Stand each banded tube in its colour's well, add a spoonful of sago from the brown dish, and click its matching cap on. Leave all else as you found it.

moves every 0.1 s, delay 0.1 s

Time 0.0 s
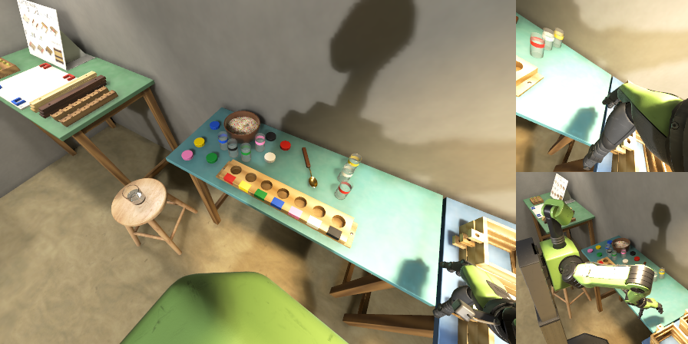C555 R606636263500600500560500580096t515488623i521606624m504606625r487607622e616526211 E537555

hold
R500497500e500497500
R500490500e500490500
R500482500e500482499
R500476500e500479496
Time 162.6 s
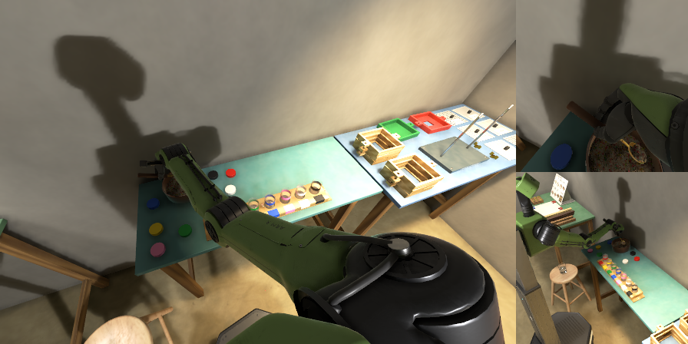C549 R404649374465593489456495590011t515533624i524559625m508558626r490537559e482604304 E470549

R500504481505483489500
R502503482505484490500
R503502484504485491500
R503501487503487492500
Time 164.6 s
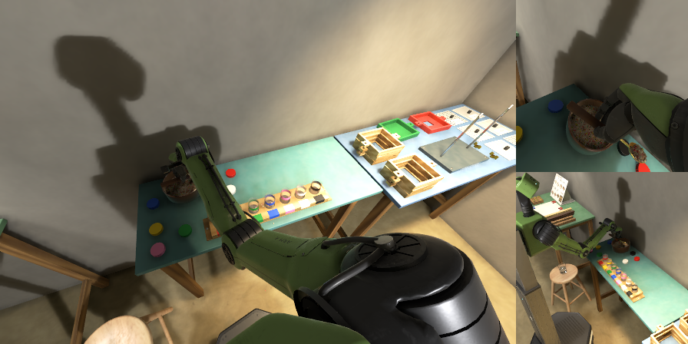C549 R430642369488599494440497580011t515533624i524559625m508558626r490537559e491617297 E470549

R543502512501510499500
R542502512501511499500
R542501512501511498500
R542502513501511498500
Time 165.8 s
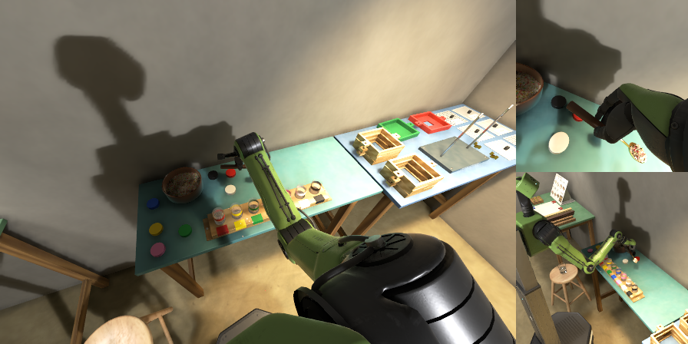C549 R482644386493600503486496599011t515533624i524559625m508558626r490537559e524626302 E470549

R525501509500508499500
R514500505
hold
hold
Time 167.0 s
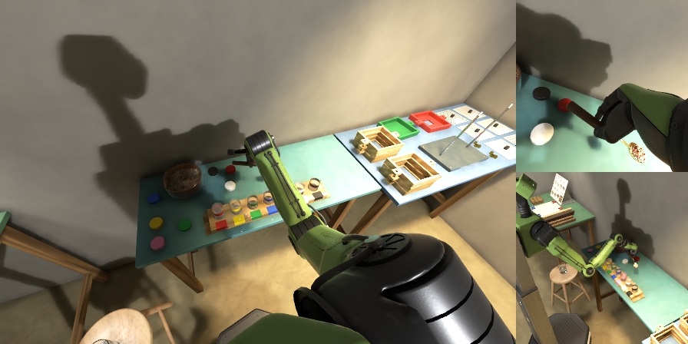C549 R491646389495600503496497600011t515533624i524559625m508558626r490537559e531625305 E470549

B445499521
R499500500 B449499518
R499501502 B460499515
B475500509
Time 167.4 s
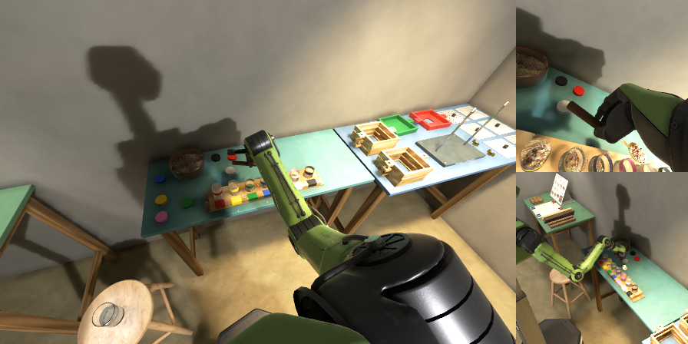C549 R491645390494600504496496600011t515533624i524559625m508558626r490537559e530626305 E470549

hold
hold
hold
R500500500
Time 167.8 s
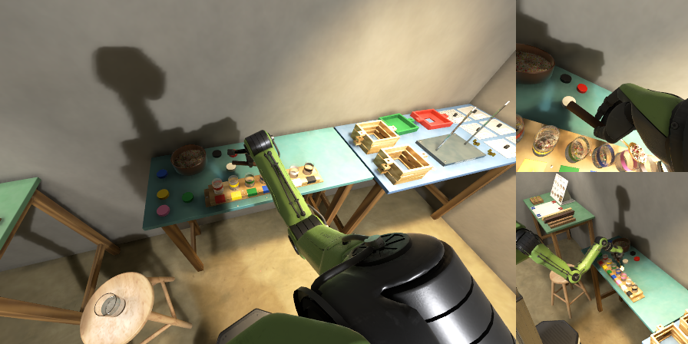C549 R491645389494600504496496600011t515533624i524559625m508558626r490537559e531625304 E470549

hold
hold
hold
hold
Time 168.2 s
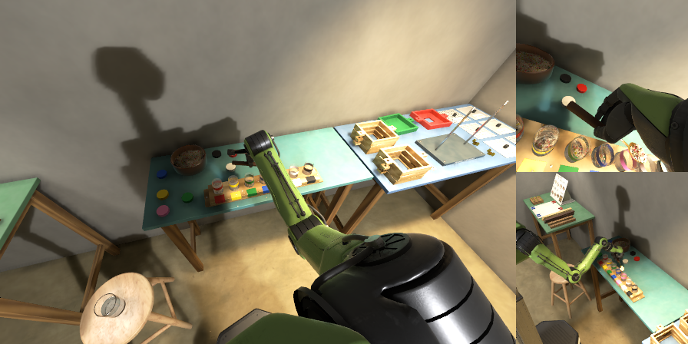C549 R491645389494600504496496600011t515533624i524559625m508558626r490537559e531625305 E470549

hold
hold
R502503501500503502500
R503506504500505503500
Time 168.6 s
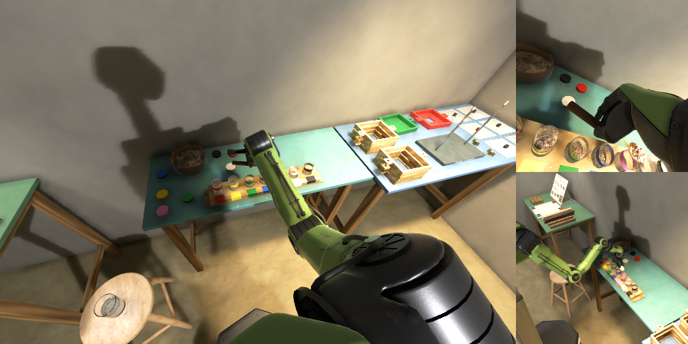C549 R491645389493600504497496600011t515533624i524559625m508558626r490537559e531626305 E470549

R502505503500504502500
hold
R500500500
hold
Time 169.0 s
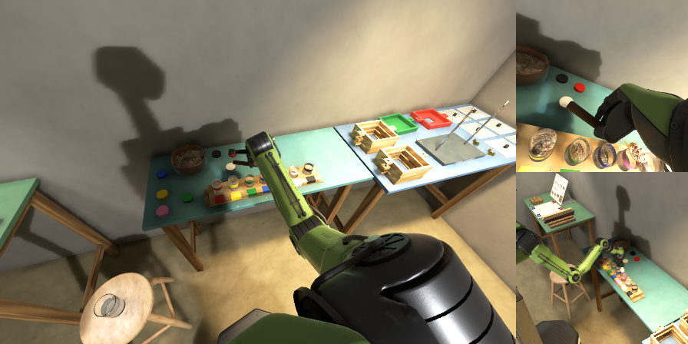C549 R492647390491600504501496600011t515533624i524559625m508558626r490537559e532626304 E470549

hold
R502498505500505503500
R504496510501510507500
R505495513501512508500
R505495512501511508500
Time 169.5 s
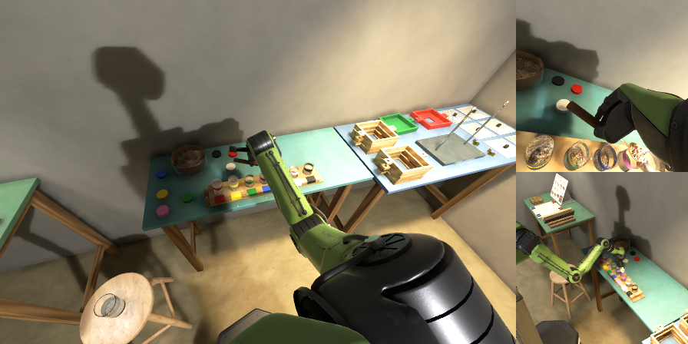C549 R493646393486599506510496599011t515533624i524559625m508558626r490537559e533624306 E470549

R506494512502511508500
R508494511502512508500
R509494510503512509500
R509494509503512509500
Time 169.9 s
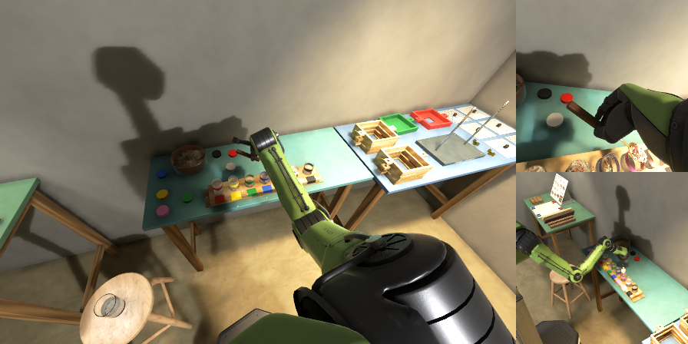C549 R494644398477597510525496597011t515533624i524559625m508558626r490537559e534623308 E470549

R510493508504512509500
R511492507505511510500
R511493505506511510500
R512493503506511511500
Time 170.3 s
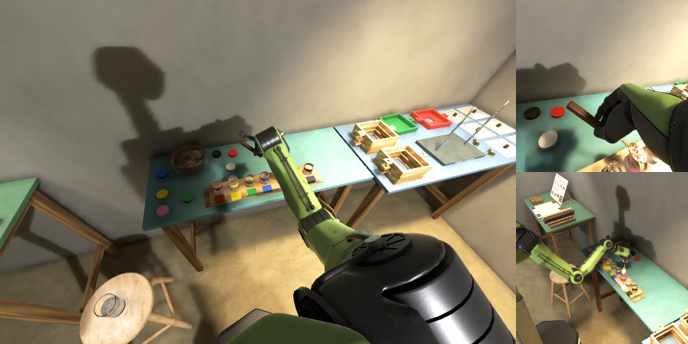C549 R498641402466592521542495591011t515533624i524559625m508558626r490537559e538623308 E470549

R512492501506510511500
R513492500507509511500
R513492498508508511500
R513493496508507512500
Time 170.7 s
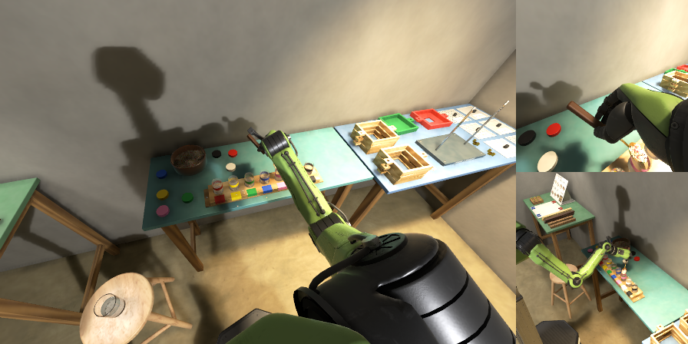C549 R503637403456583534555495583011t515533624i524559625m508558626r490537559e546624305 E470549

R512493495509505512500
R511493494510503512500
R511493492510501512500
R510494491509500511500
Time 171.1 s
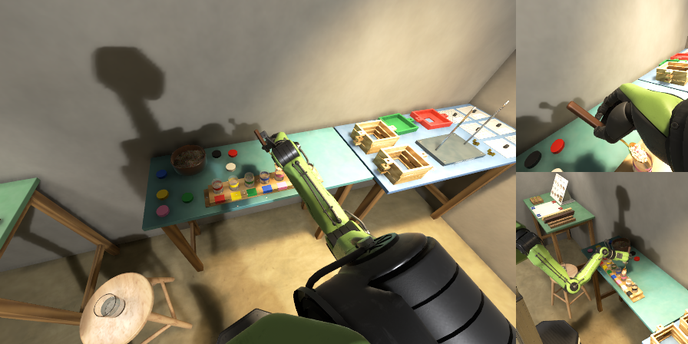C549 R508633401444567549563495578011t515533624i524559625m508558626r490537559e560625297 E470549

R510494491509498511500
R510495490509496512500
R511496489509492513500
R512495488510488514500
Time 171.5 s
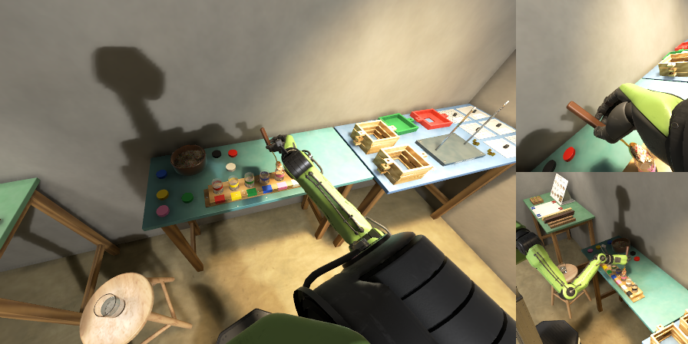C549 R511630398434552554561496579011t515533624i524559625m508558626r490537559e570622293 E470549

R514496488509484515500
R515497489508481517500
R517498491507479518500
R519498493507480519500
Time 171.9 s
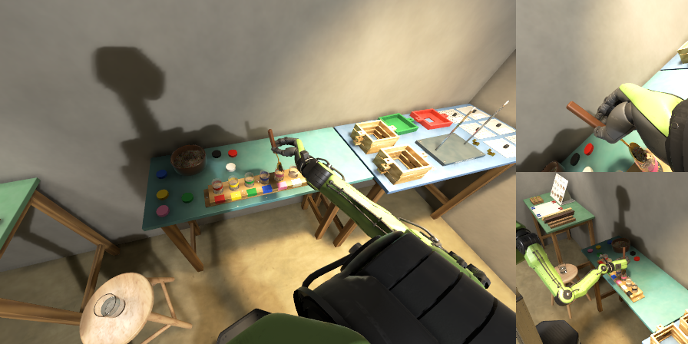C549 R516628393414528543544496590011t515533624i524559625m508558626r490537559e586613289 E470549

R521500496506483521500
R523502497505487523500
R522504498504490523500
R519505498504493520500
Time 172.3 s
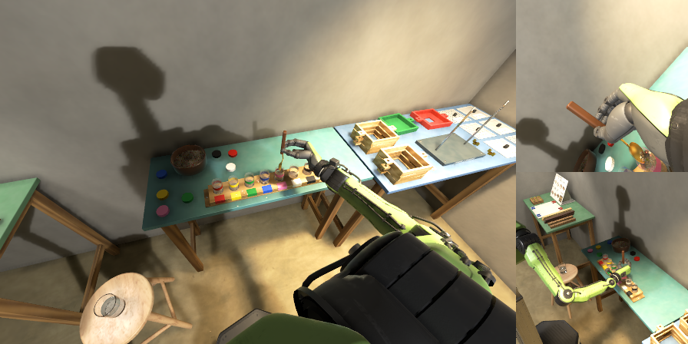C549 R525627390402498521521498598011t515533624i524559625m508558626r490537559e588611290 E470549

R511503498503496512500
R503501499501499505500
hold
hold
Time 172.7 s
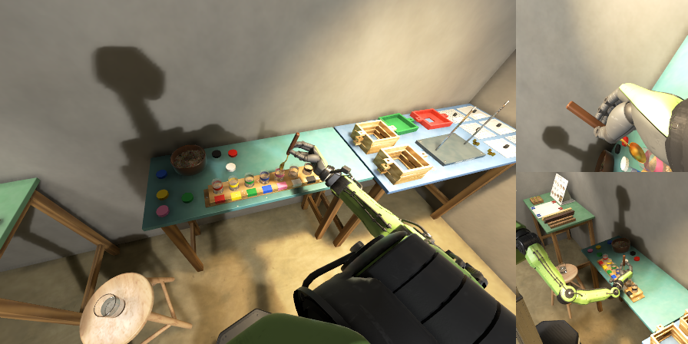C549 R531628389403478514515498599011t515533624i524559625m508558626r490537559e582615292 E470549

hold
hold
hold
R499491501500499499500
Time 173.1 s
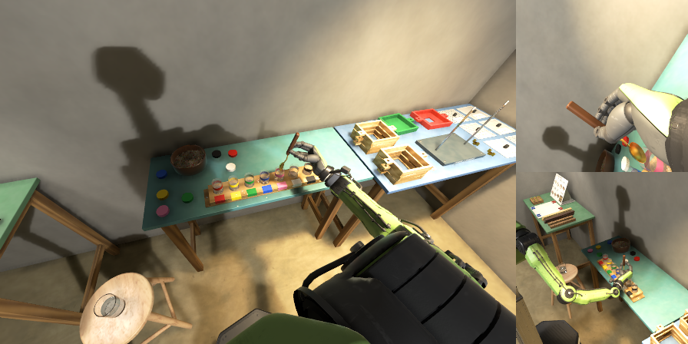C549 R530628389404478514515498599011t515533624i524559625m508558626r490537559e582615292 E470549

R496482502500498498500
R488481503499500493500
R479486502498504488500
R471491502497508484500
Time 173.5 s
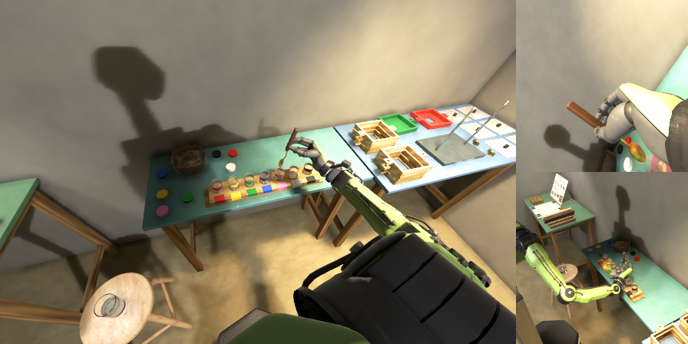C549 R528623390403482513514498599011t515533624i524559625m508558626r490537559e585612292 E470549

R467493502497513481500
R468495504496516481500
R472497505495518483500
R475499507494520484500
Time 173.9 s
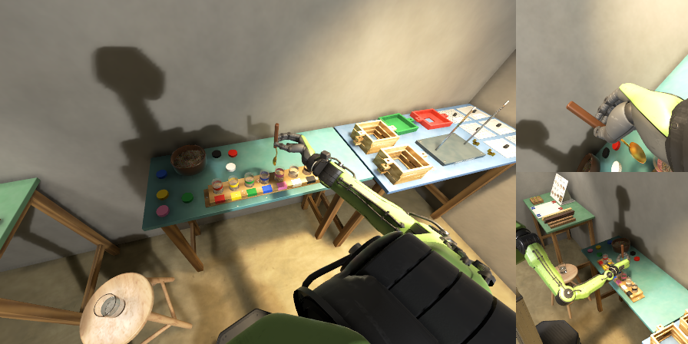C549 R514620392406511533533497594011t515533624i524559625m508558626r490537559e586612290 E470549

R476501509493520484500
R474503512491517483500
R471505516489513481500
R468507518487508479500
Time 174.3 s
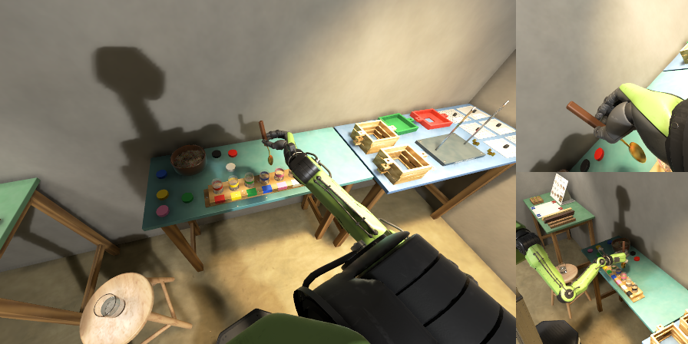C549 R505622397421533552554496584011t515533624i524559625m508558626r490537559e572622292 E470549

R466510517486502479500
R465512514486496479500
R466513510487491479500
R468512506489489481500
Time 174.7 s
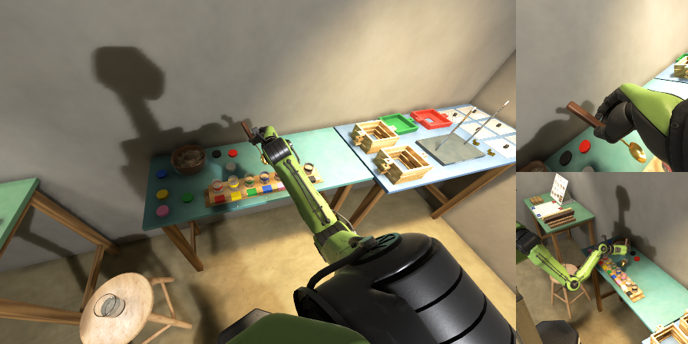C549 R490627404440567543554495584011t515533624i524559625m508558626r490537559e539625304 E470549

R472511502491488484500
R478509499494489488500
R485506498497492491500
R492503499498495496500
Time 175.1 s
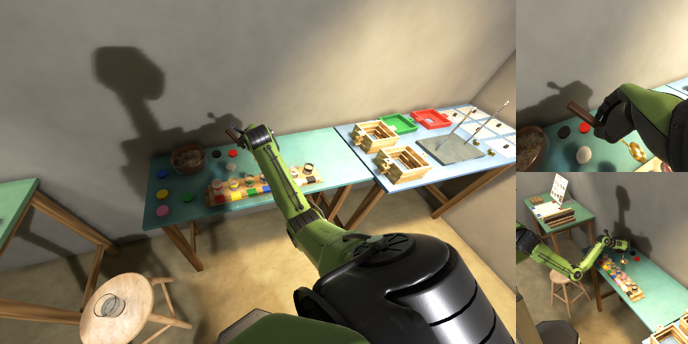C549 R481632404449582527540495591011t515533624i524559625m508558626r490537559e529623308 E470549

hold
R500500500500500500500
R500500500
B501500499
R500500499 B510500494
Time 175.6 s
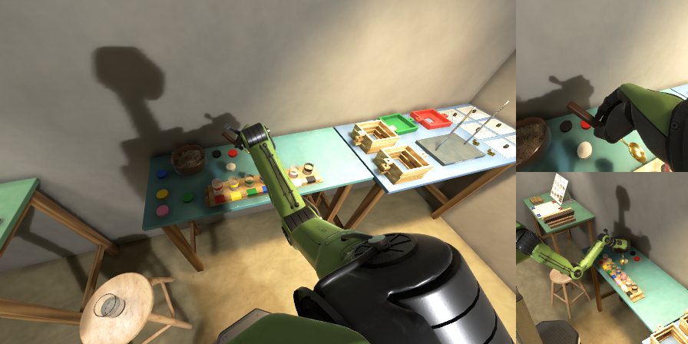C549 R479633404452584523536495593011t515533624i524559625m508558626r490537559e527622309 E470549

B525500484
B539499472
R499504505 B546498464
B544498467
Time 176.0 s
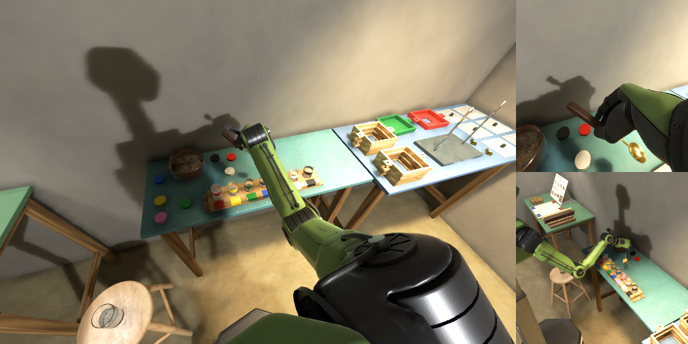C549 R479633404451584524536495593011t515533624i524559625m508558626r490537559e527622310 E470549

B534499476
B518499488
R500497496 B505499504
R500497496 B499499524
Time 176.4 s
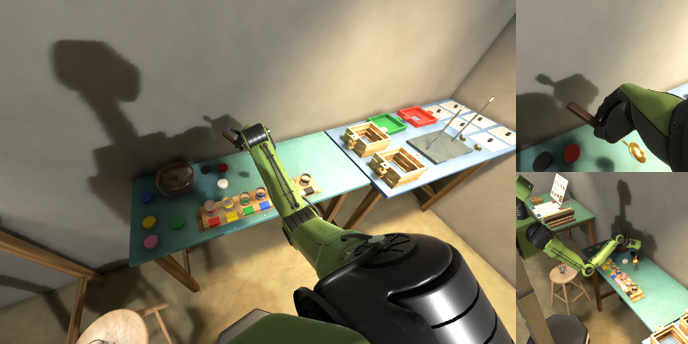C549 R479634403452584523537495593011t515533624i524559625m508558626r490537559e528622307 E470549

R499498498 B499499544
R497500501 B500499558
B500499565
B500499564
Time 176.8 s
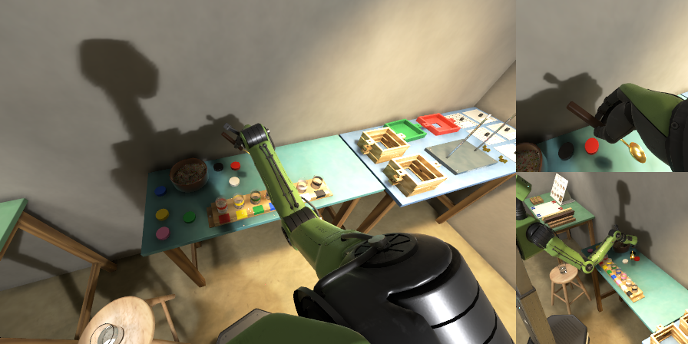C549 R478633404451584523536495593011t515533624i524559625m508558626r490537559e526622309 E470549

B500499556
B500500543
R501500500 B500500524
hold
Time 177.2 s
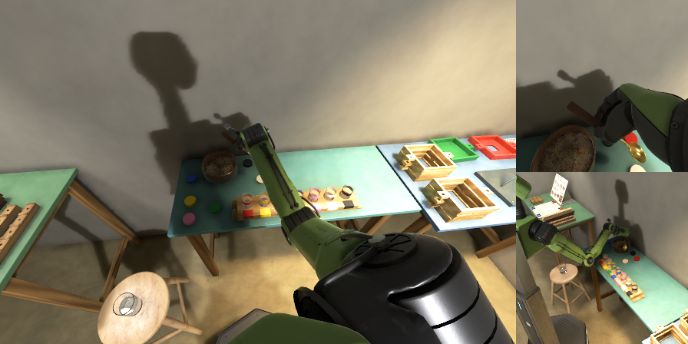C549 R478633404451584523536495593011t515533624i524559625m508558626r490537559e527622309 E470549

R502500500
hold
hold
hold
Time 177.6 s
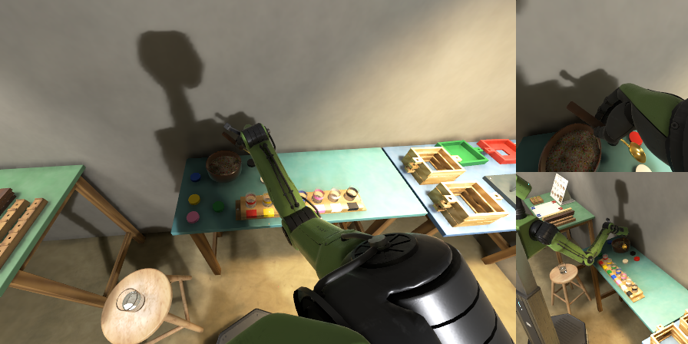C549 R479633404452584524536495593011t515533624i524559625m508558626r490537559e527622309 E470549

R490499501500498501500
R480498501501497502500
R468496502501495504500
R458496503502494505500
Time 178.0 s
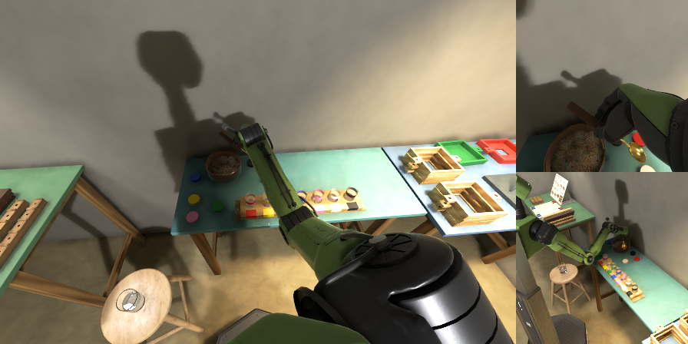C549 R475633404450583523534495594011t515533624i524559625m508558626r490537559e524622309 E470549

R451496504502493505500
R448497505502493506500
R450499506502494506500
R457505505501495505500
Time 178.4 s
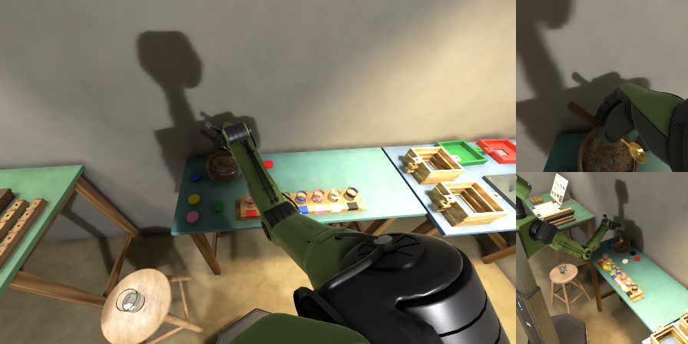C549 R452631406440578519524495597011t515533624i524559625m508558626r490537559e509616311 E470549

R470512503501497504500
R483519502501498502500
R494522501
R498519500
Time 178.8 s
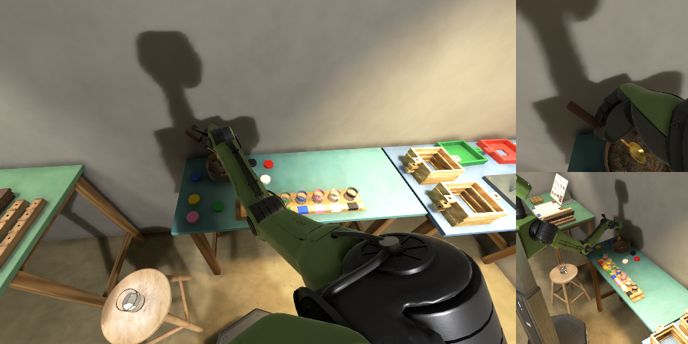C549 R441636407436575517520495598011t515533624i524559625m508558626r490537559e504614312 E470549

R500513499
hold
R501501500
hold
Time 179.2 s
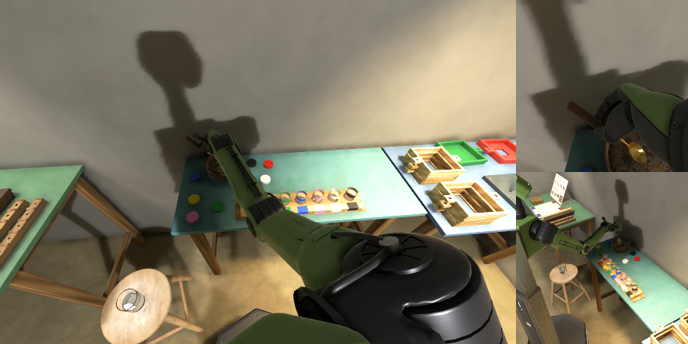C549 R441641407436575517520495598011t515533624i524559625m508558626r490537559e504614311 E470549

hold
hold
R501510500
R503520500
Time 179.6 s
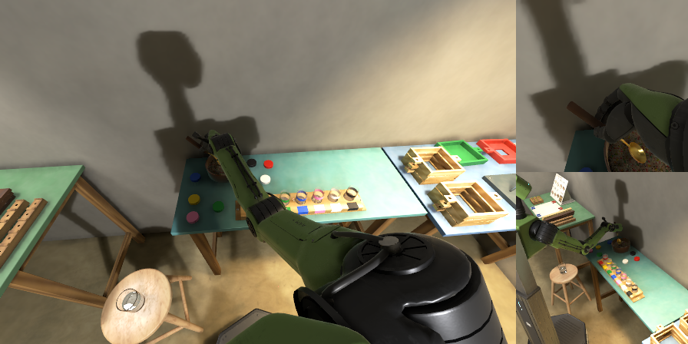C549 R441642407436575517520495598011t515533624i524559625m508558626r490537559e504614311 E470549

R505526499499500499500
R508524500499500498500
R514516500500501498500
R520509500500502498500
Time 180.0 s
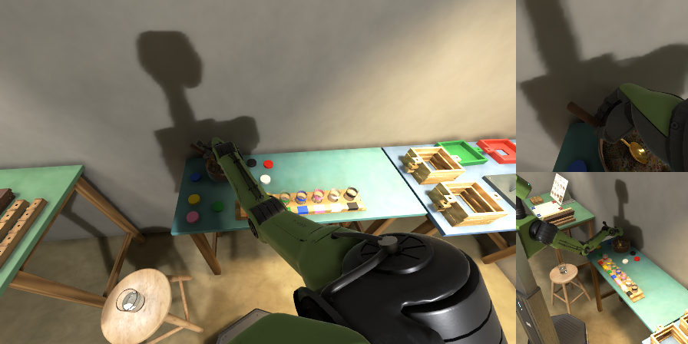C549 R443652407438577516520496598011t515533624i524559625m508558626r490537559e505615311 E470549

R521505500499501496500
R516506499498498492500
R504509496498493489500
R495511493498490487500
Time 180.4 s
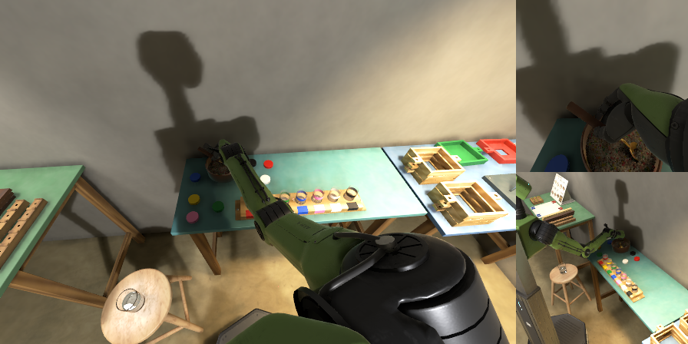C549 R451655407444582515519495598011t515533624i524559625m508558626r490537559e509617310 E470549

R490510490498488486500
R490507490499488488500
R492500495
R495492500
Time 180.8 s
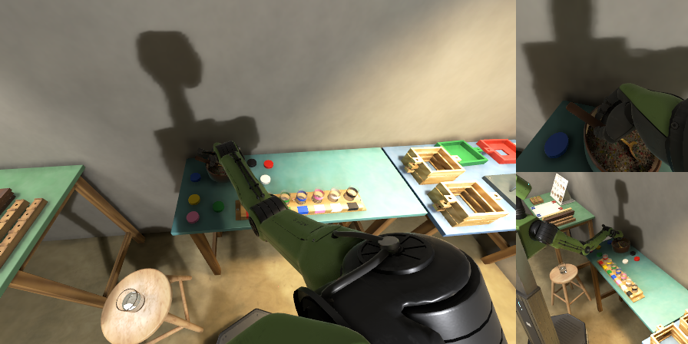C549 R448659403458591505502495600011t515533624i524559625m508558626r490537559e506615312 E470549

R497488504500503503500
R499487505500505506500
R502487506500506507500
R504487506501507507500
